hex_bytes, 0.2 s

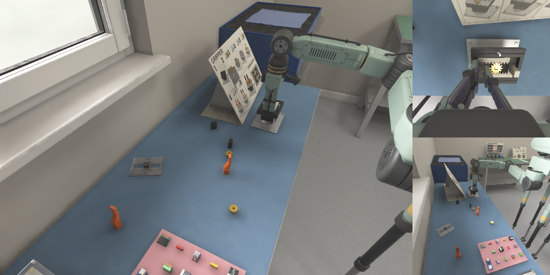R 241 531 793, -1 100 1, 45 0 89, 9. Base. Camera 627, -1 66 75, 100 2 0

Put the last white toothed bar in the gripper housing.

800800800800800800D22800800800
